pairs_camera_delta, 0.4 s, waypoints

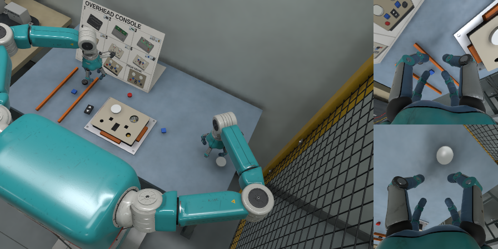R 107 98 1194, -12 49 87, -60 66 -45, 62, tips 0 -37 123, 38 0 123, 0 38 123, -38 0 123. L -409 -221 1296, -13 49 86, 91 41 -10, 40, tips 0 27 123, 26 0 123, 0 -27 123, -26 0 123. Base. Camera 1166, 12 -49 -86

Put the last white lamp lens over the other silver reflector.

R: position x=+49 y=+39 z=+29 rotation rx=-0.4 ry=+0.7 rz=+1.0 grip=-1 thumb thumb_x=+0 thumb_y=+0 thumb_z=+0 index index_x=+0 index_y=+0 index_z=+0 ring ring_x=+0 ring_y=+0 ring_z=+0 | L: position x=+0 y=+0 z=+0 thumb thumb_x=+0 thumb_y=+0 thumb_z=+0 index index_x=+0 index_y=+0 index_z=+0 middle middle_x=+0 middle_y=+0 middle_z=+0 ring ring_x=+0 ring_y=+0 ring_z=+0 | base forward=+0 left=+0 turn_left=+0.0
